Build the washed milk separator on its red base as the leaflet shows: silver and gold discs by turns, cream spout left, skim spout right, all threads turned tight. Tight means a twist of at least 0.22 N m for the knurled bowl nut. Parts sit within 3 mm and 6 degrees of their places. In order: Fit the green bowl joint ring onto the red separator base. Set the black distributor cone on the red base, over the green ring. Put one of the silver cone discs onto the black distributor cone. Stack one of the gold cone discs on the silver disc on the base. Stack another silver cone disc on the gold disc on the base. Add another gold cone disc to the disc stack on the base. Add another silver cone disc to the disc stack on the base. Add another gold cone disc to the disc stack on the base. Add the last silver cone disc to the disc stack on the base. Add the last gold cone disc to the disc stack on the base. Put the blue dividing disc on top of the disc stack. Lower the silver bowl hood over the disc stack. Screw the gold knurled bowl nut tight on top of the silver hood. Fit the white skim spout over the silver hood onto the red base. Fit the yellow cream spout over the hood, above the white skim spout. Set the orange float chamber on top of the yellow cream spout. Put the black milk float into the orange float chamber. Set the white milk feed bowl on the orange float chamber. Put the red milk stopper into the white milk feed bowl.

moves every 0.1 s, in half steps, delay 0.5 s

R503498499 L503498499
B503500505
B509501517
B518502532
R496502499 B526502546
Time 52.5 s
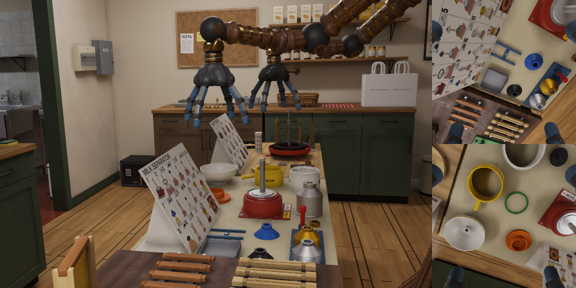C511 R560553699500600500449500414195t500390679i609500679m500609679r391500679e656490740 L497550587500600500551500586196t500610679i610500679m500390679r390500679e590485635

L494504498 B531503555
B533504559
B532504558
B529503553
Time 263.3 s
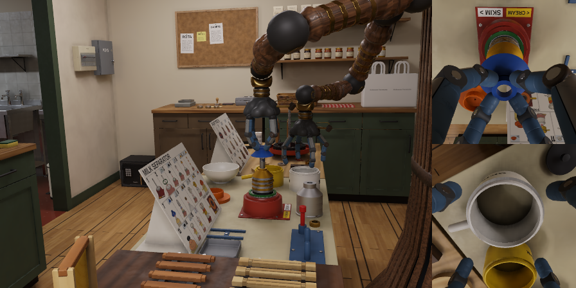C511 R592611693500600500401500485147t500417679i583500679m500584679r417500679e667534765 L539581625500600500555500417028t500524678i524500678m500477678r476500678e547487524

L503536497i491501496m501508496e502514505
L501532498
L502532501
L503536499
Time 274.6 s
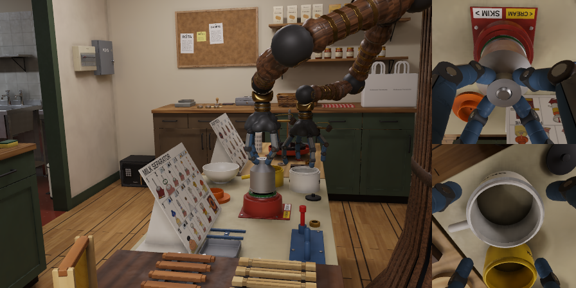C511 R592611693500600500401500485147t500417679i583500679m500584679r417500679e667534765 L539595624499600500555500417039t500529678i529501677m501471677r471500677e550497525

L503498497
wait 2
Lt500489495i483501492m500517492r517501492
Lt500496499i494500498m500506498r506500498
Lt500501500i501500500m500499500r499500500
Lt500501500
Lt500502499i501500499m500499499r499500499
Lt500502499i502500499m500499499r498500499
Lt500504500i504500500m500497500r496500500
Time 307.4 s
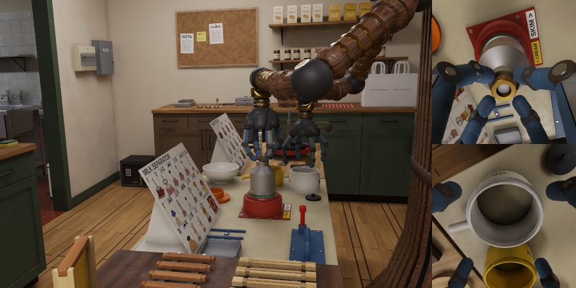C511 R592611693500600500401500485147t500417679i583500679m500584679r417500679e667534765 L539591624501600500588499548043t500531679i531500679m500469679r469500679e566523524

L503500499499458502500
hold
hold
hold
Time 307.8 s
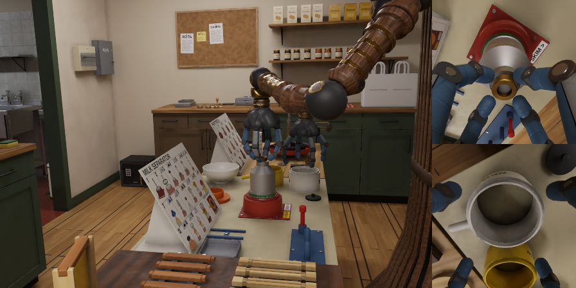C511 R592611693500600500401500485147t500417679i583500679m500584679r417500679e667534765 L539591624501600500525500597043t500531679i531500679m500469679r469500679e577537528

Lt500496500i495500500m500505500r504500500
L503498499500504500500t500490500i490500500m500511500r510500500
L503498499500510500500t500498499i496500498m500505498r504500498
L503498499500520500500t500492496i488500494m500513493r513500494
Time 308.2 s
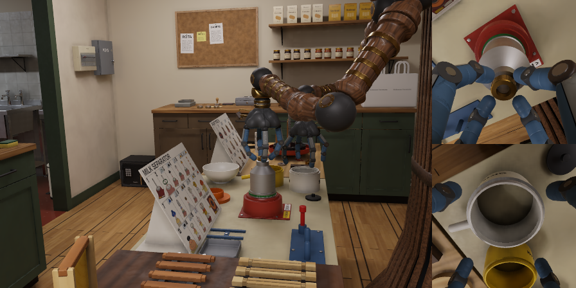C511 R592611693500600500401500485147t500417679i583500679m500584679r417500679e667534765 L539591624500600500496500600043t500531679i531500679m500469679r469500679e580540530

L503500499500552500500t500486492i478500487m500522487r521500488e467464486
L502498501500588500500t500482490i472501484m501527484r525500486
L501496498500604500500t500485492i476502486m502524486r521499488e445434476
L503496499501606498500t500484491i474503485m503526485r524498486
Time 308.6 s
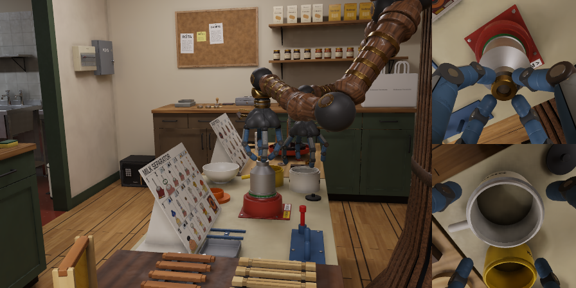C511 R592611693500600500401500485147t500417679i583500679m500584679r417500679e667534765 L539591624500600500497500600034t500527679i527500679m500473679r473500679e580540530

L503496499501608498500e450434484
L503496499501608498500
L503496499501606498500e455434494
L503496499501606498500
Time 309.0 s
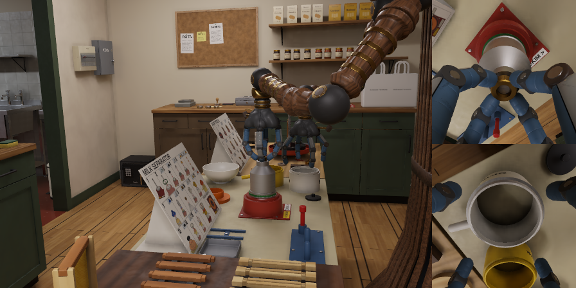C511 R592611693500600500401500485147t500417679i583500679m500584679r417500679e667534765 L539591624500600499545501589028t500524677i524498677m498476678r476501677e571530526

L503496499501604498500e461438501
L503496499501602498500
L503496499501602498500i475504485m504525485r524497486
L503496499501602498500e469444510
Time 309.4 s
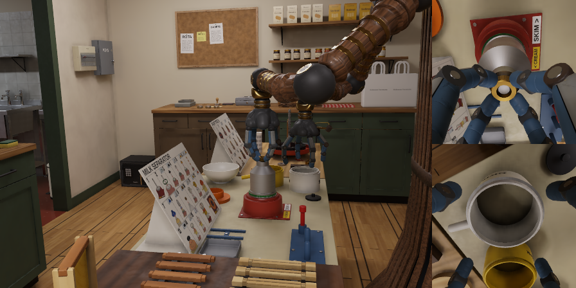C511 R592611693500600500401500485147t500417679i583500679m500584679r417500679e667534765 L539591624500600499596500528028t500524677i524499677m499476678r476501677e561515523

L503496499501600498500
L503496499501600498500e473446516
L503496499500602500500
L503496499500602500500
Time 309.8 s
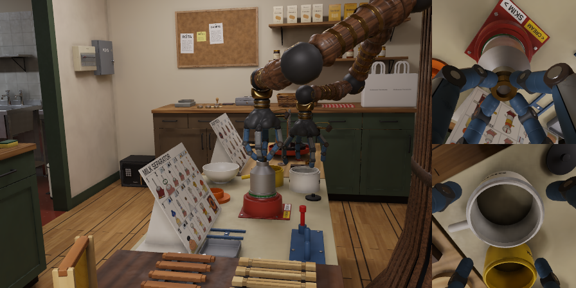C511 R592611693500600500401500485147t500417679i583500679m500584679r417500679e667534765 L539591624500600499587499451028t500524677i524499677m498476678r476501677e553503523

L503496499498602499500e478454520
L503496499499602497500
L503496499501600498500e481450518
L503496499500598500500
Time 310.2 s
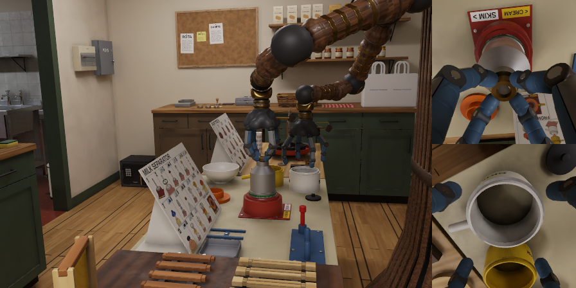C511 R592611693500600500401500485147t500417679i583500679m500584679r417500679e667534765 L539591624501600499537499407028t500524677i524499677m499476677r476501677e549494525

L503496499500596500500
L503496499501596498500e488460517
L503496499500596500500m504525486r523497487
L503496499500598500500
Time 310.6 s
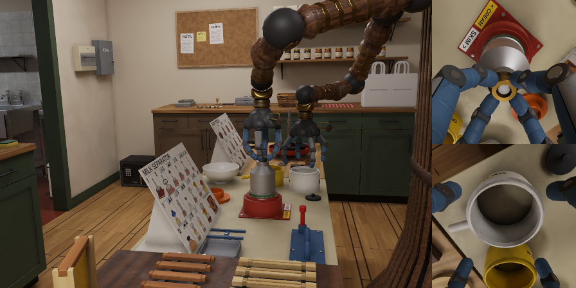C511 R592611693500600500401500485147t500417679i583500679m500584679r417500679e667534765 L539591624501600499452499412028t500524677i524500677m499476677r476501677e543481529

L503496499500598500500
L503496499500596500500e490462522
L503496499500596500500
L501496498498596499500
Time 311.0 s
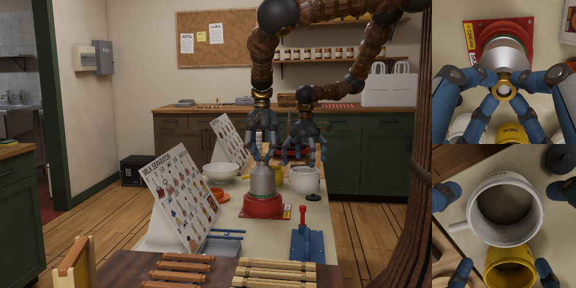C511 R592611693500600500401500485147t500417679i583500679m500584679r417500679e667534765 L539591624500600499406500467028t500524677i524500677m499476677r477500677e540472533

L501496498500596500500i473503484e493468525
L501496498500598500500
L501496498500598500500
L501496498501582498500
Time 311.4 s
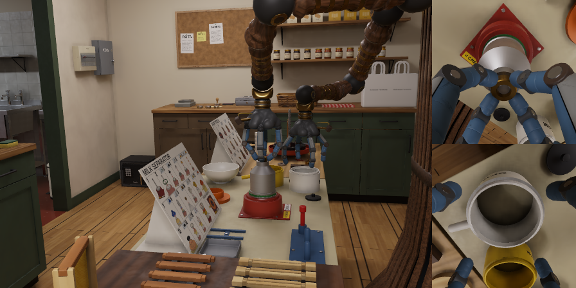C511 R592611693500600500401500485147t500417679i583500679m500584679r417500679e667534765 L539591624499600499408500540028t500524677i525500678m500476678r477500677e538465537

L501496498500544500500
hold
hold
L503496499500496500500t500486492i477503487m503521488r519498489
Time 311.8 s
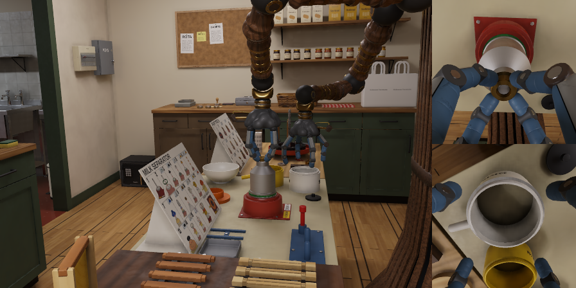C511 R592611693500600500401500485147t500417679i583500679m500584679r417500679e667534765 L539592624499600499460500591028t500524677i524500678m500476678r477500677e537458542

L503496499500494500500t500494497i490501495m501509495r508499496
L503496499500490500500t500501500i500499500m499500500r499500500
L501498498502480501500t500501500i501500500m500499500e501502498
L501498498502448501500t500502500i501500500m500499500r499500500
